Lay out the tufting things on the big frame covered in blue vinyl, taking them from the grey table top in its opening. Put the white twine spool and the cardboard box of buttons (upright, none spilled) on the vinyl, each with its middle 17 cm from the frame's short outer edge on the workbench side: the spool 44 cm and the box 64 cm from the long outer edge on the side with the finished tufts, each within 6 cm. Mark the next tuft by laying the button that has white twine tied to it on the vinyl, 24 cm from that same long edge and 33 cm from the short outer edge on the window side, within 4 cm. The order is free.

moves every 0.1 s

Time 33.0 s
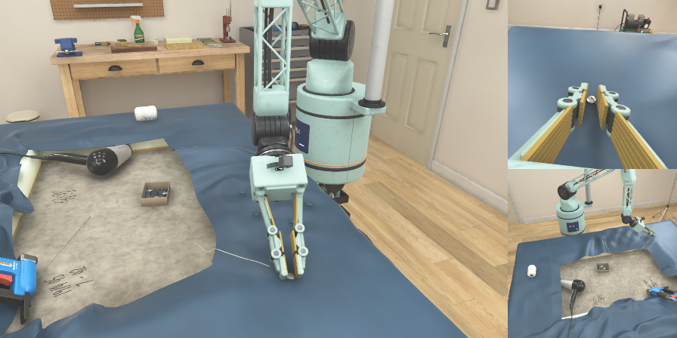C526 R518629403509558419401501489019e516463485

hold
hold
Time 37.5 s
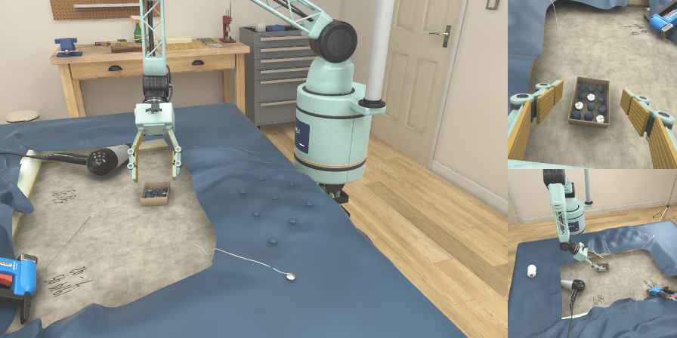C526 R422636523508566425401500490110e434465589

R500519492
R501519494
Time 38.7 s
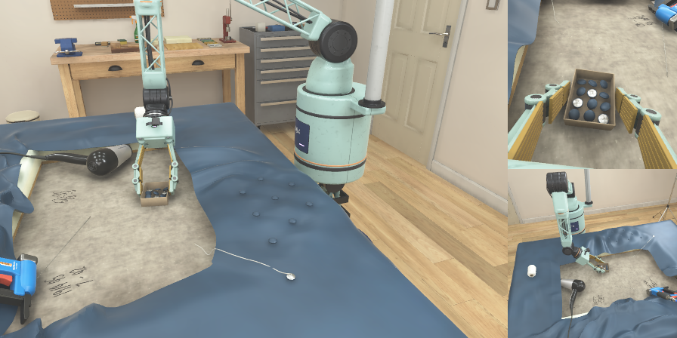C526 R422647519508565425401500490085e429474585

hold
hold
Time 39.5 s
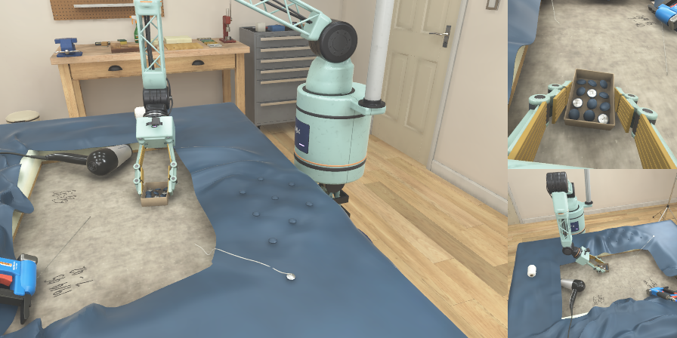C526 R422647519508565425401500490078e429474585

R500485500
R500475500
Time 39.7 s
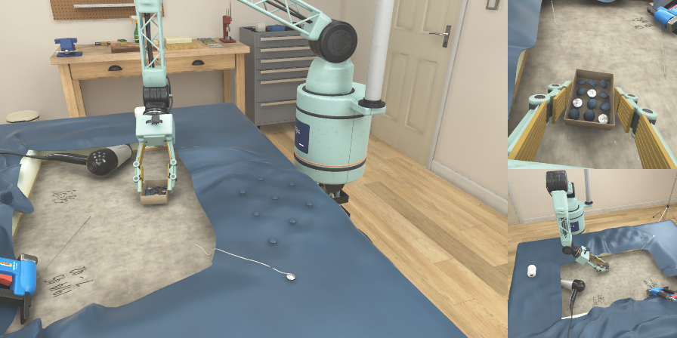C526 R422643519508565425400500490078e431471586

R500469500
R500466500
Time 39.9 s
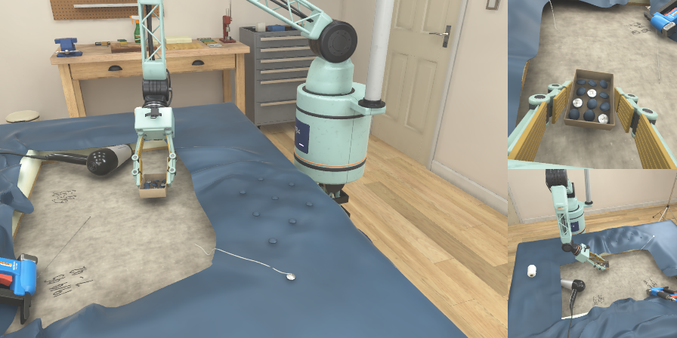C526 R422637519507566425400500490078e434465586

R500468500
R500475499
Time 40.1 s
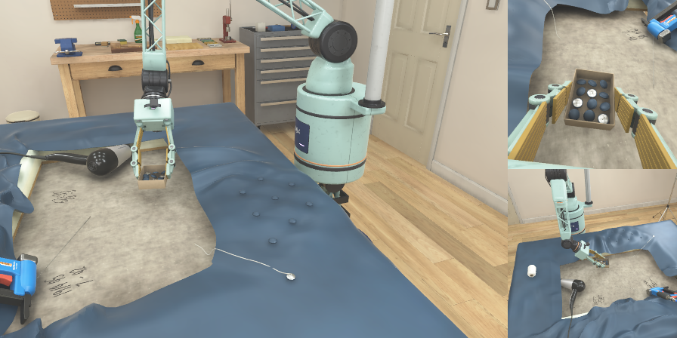C526 R422632519507566425400500490078e438458587

R500483499
R500492499
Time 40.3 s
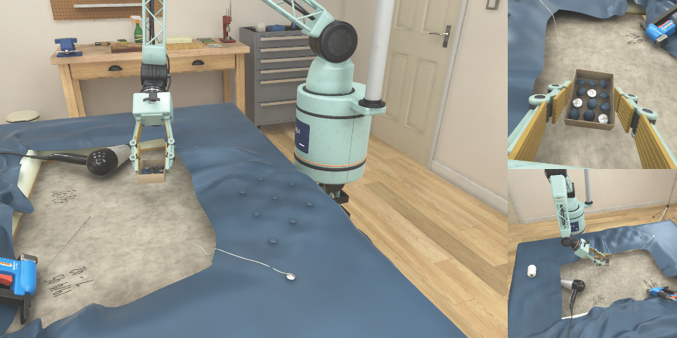C526 R422626519507566425400500490078e441455587

R500498500
hold
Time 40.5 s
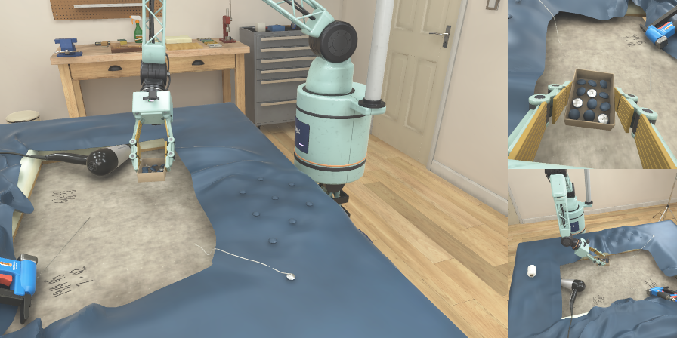C526 R422625519508566425401500490078e441454587

hold
R498492503500502500500
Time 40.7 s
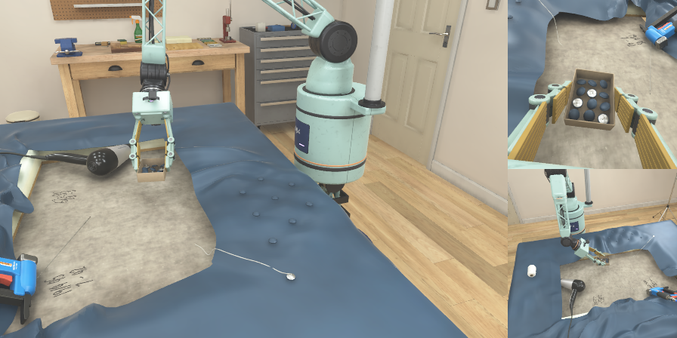C526 R422625519508565425401500490078e441455587

R494484508500505500500
R487480518501507500500
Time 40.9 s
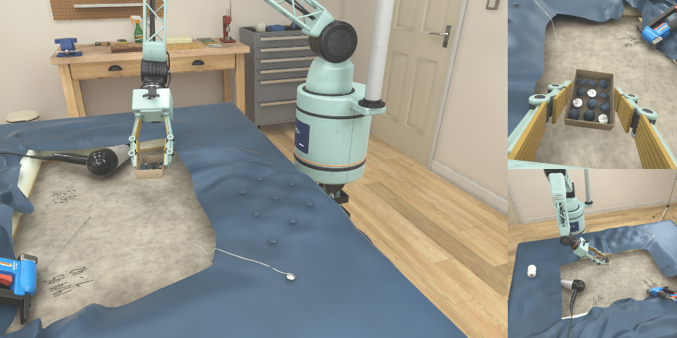C526 R421622521505565425400500493078e443452589

R479481528501509500500
R474484536500512500500
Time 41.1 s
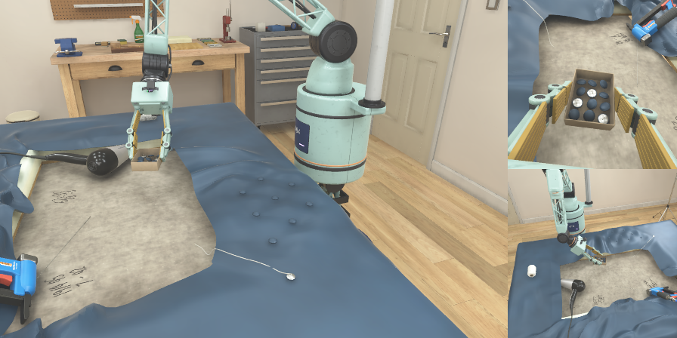C526 R418619524502566425400500498078e445447594

R470488541499514500500
R468492543500514500500
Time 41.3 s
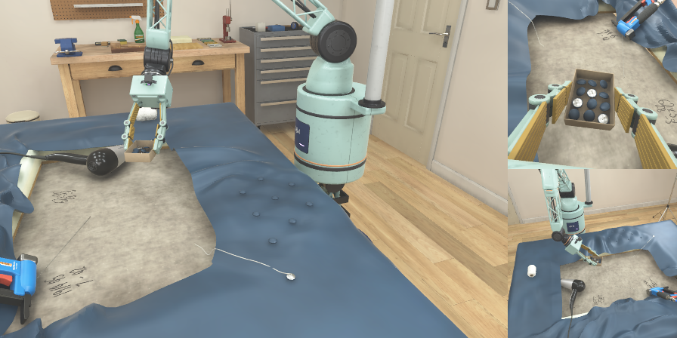C526 R411615535493566425401501510078e446445601

R468495543500515500500
R468496543501516501500
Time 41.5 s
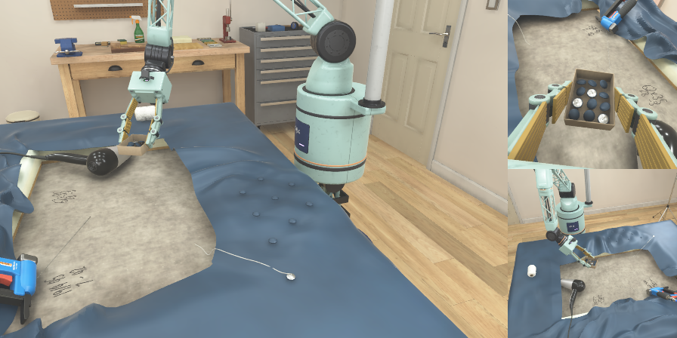C526 R406614543487565425402501518078e446444609

R468498543501516501500
R468498544501516501500
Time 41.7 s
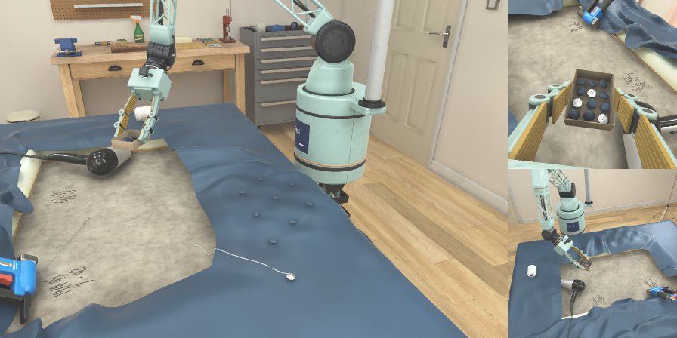C526 R397613554477565428405501531078e447444615

R467499544501517501500
R468500543501518501500
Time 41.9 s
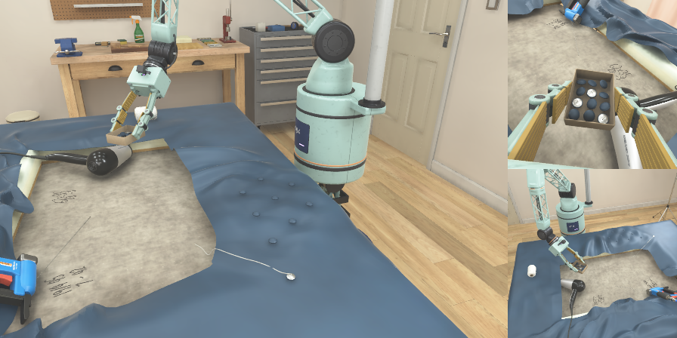C526 R391613564469565431409501542078e447444620

R468500543501518501500
R468500543502518501500
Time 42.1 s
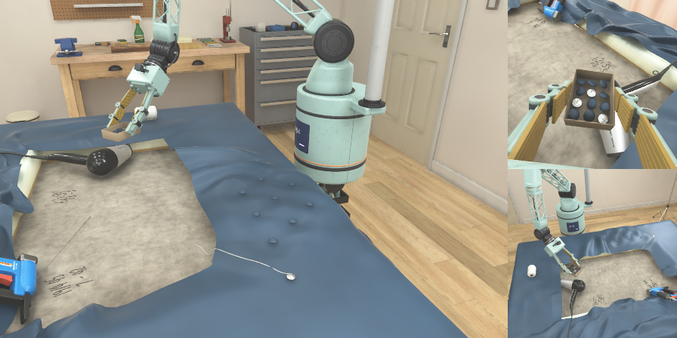C526 R384613574460565435415501553078e447444625

R468500543502517500500
R468500544502518500500
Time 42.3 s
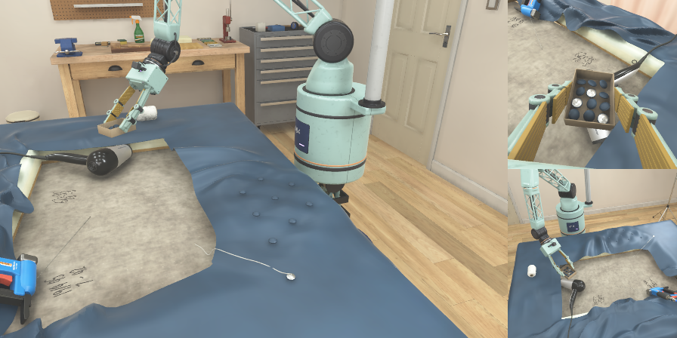C526 R377613583453566441422501563078e448444629

R468500544501518501500
R468500543501518501500
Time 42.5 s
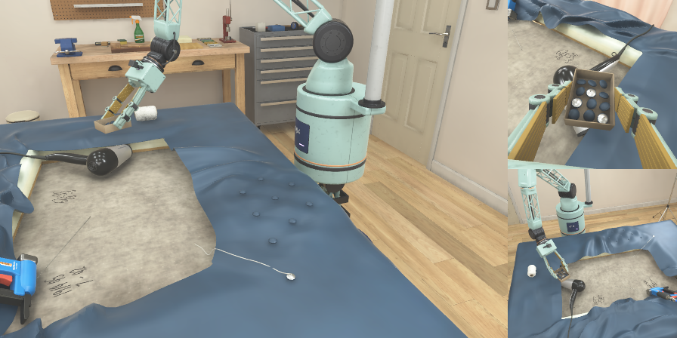C526 R371613593446566447431502572078e448444632

R467501543502518501500
R468502543502517501500
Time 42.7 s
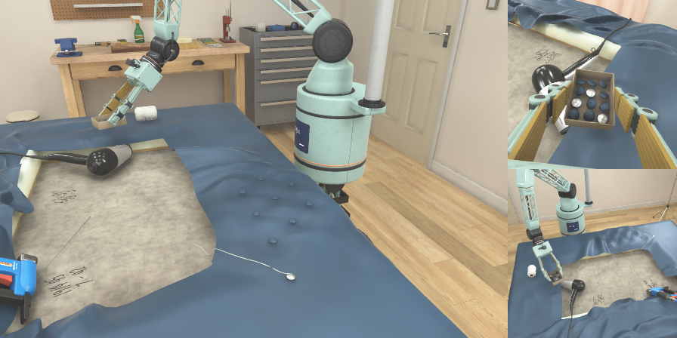C526 R366613600442566452438502578078e448445635

R468503544502517501500
R467505543502517501500
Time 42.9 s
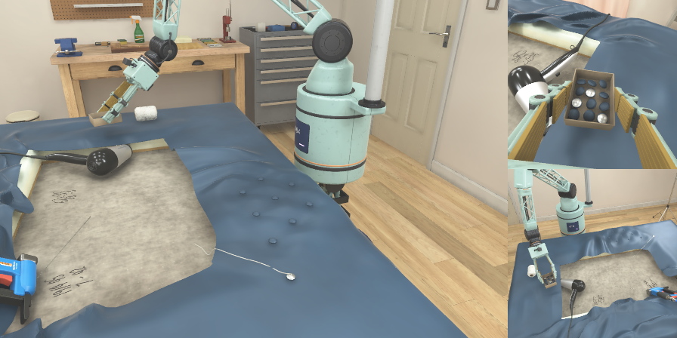C526 R357614612436566461449501586078e447446638

R468507543502517501500
R469510542502516501500
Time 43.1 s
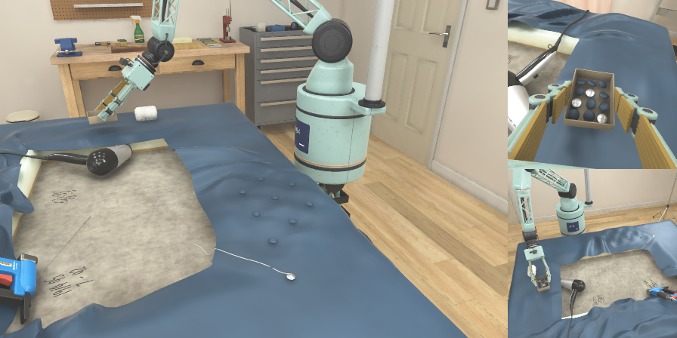C526 R351615621432566469459501591078e446448640

R470513540501515501500
R475516534501513500500
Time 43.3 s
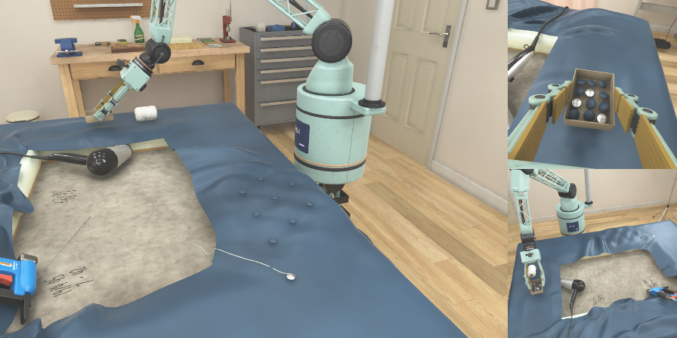C526 R346617628430566474466501594078e444451642

R480518527502511500500
R487517517502507501500
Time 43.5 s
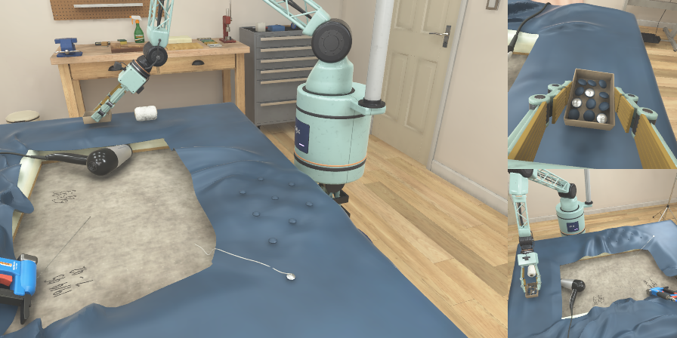C526 R340622637428566481475501597078e442455644

R493516508
R496513503501502501500
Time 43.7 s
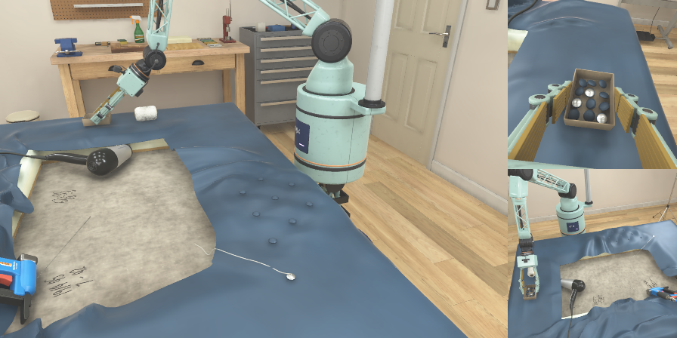C526 R339625639427566483478501597078e440458644

R498510501
R500506500
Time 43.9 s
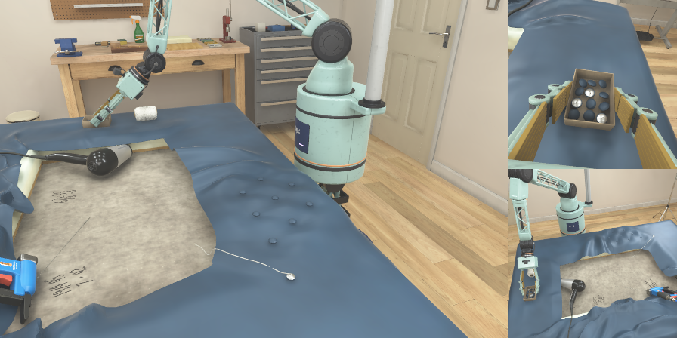C526 R338627639427566484479500598078e438460644

hold
hold
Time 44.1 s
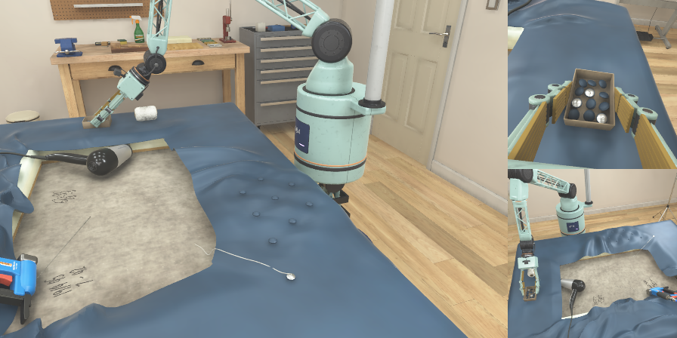C526 R338628639426566484479500598078e438461644

hold
R499501501501500500528
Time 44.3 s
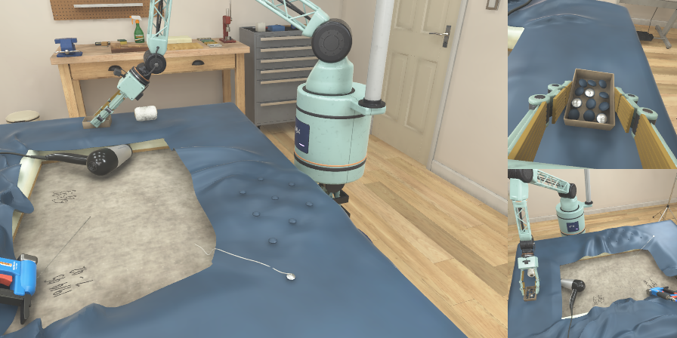C526 R338628639426566484479500598078e438461644

hold
hold
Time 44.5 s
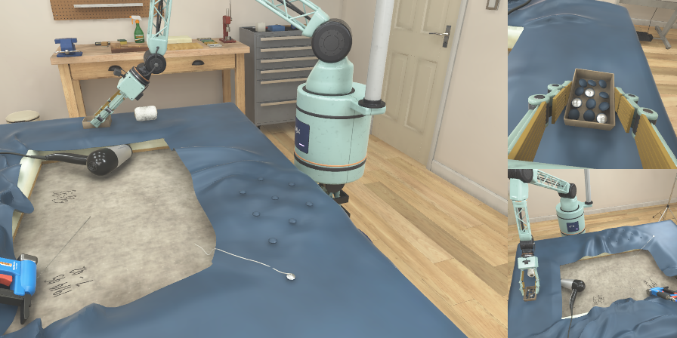C526 R338628640426566484479500598083e438461644

hold
hold
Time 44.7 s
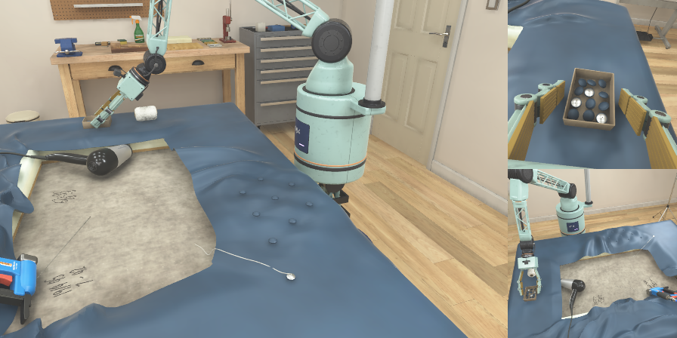C526 R338628640426566484479500598106e438461644

hold
R500496500
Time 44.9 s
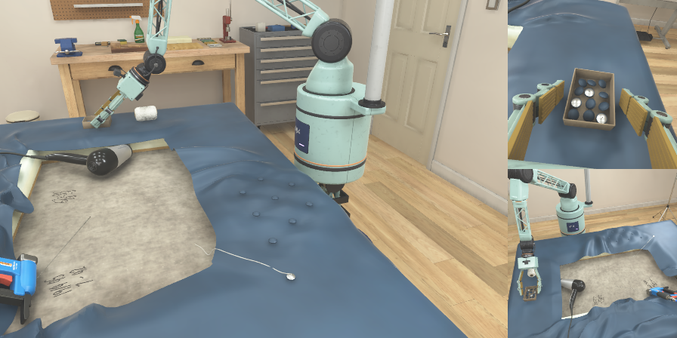C526 R338628640426566484479499598106e438461644

R501488500
R502478500
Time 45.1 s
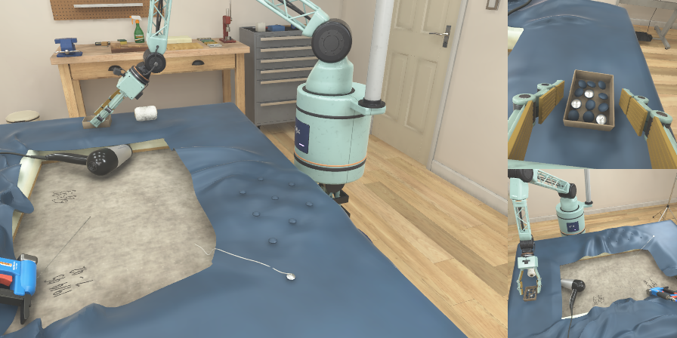C526 R338626640426566484479499598106e439459644

R504469501
R507462501
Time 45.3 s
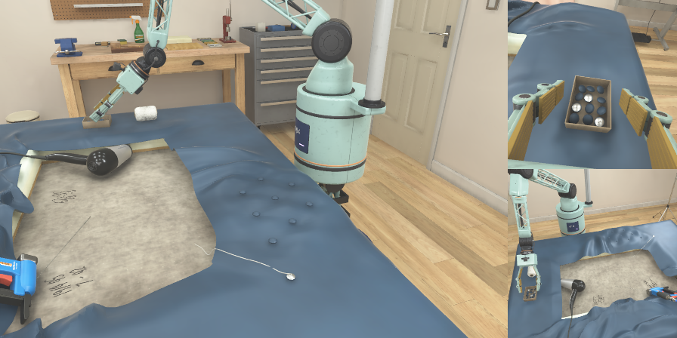C526 R339619640426565485479499598106e443454643

R512456502
R514457503
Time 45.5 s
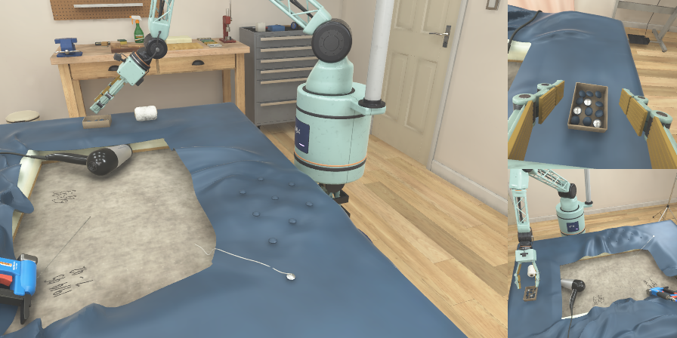C526 R341610640426565485479499598106e448446642

R515462504
R513471503
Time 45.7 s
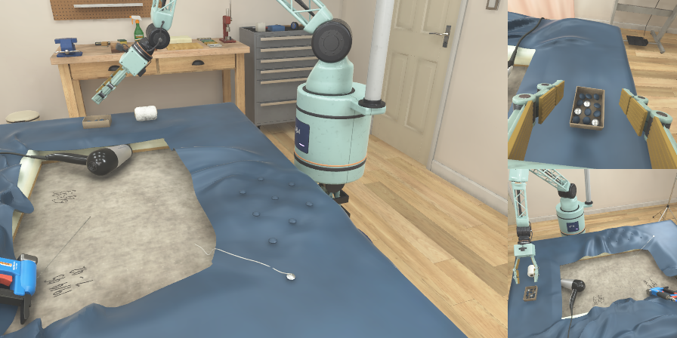C526 R345601641426566485479499598106e455439642

R510480502
R506488501
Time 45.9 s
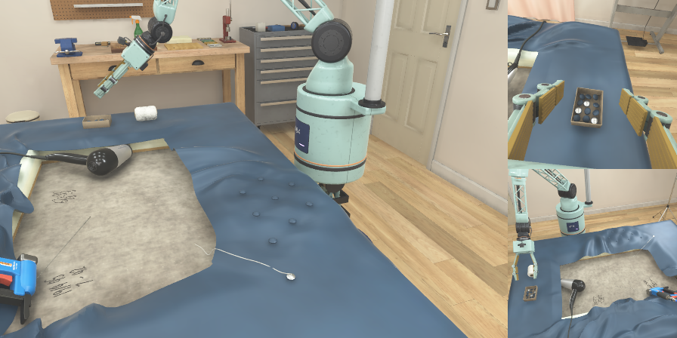C526 R347597641426566485479499598106e459435641

hold
R500499500
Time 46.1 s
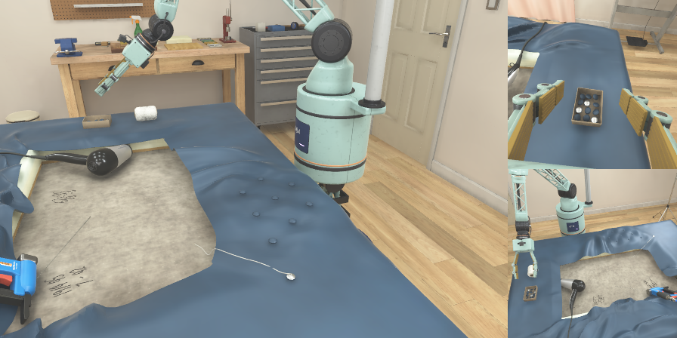C526 R348595641426566485479499598106e460433641

hold
hold
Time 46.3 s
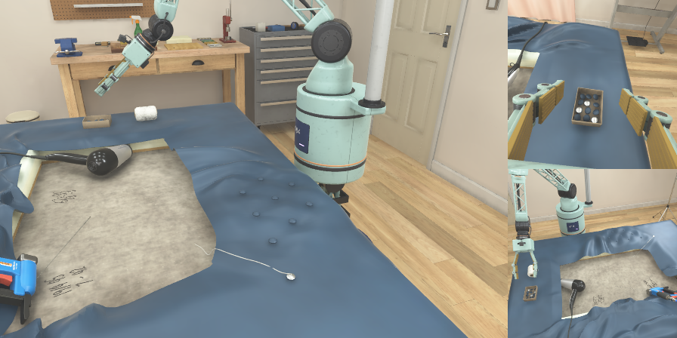C526 R348595641426566484479499598106e460433642

hold
hold
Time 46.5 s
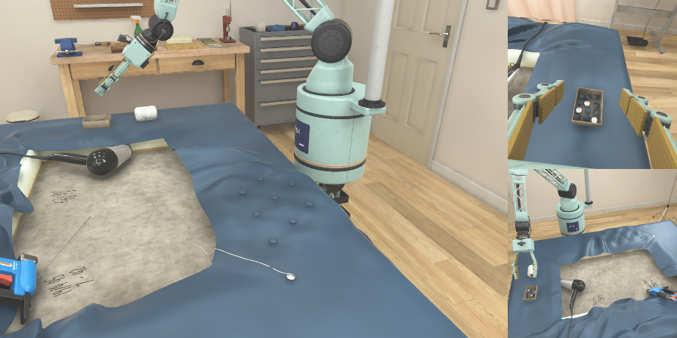C526 R348595641426566484479499598106e460433642

hold
hold
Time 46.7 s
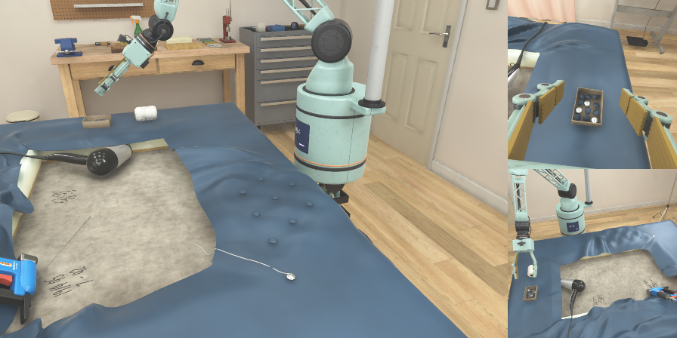C526 R348595641426566484479499598106e460433642

hold
hold
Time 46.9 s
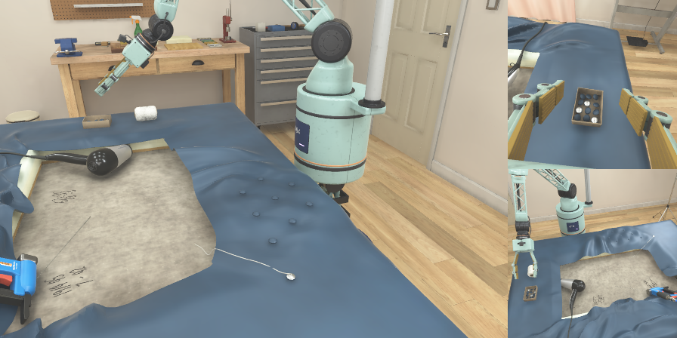C526 R348595641426566484479499598106e460433642

hold
hold
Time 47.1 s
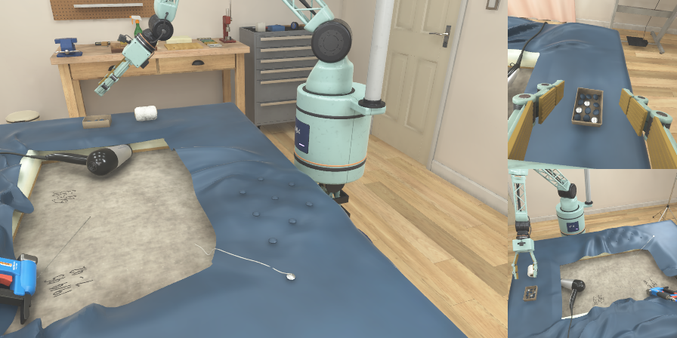C526 R348595641426566484479499598106e460433642

done
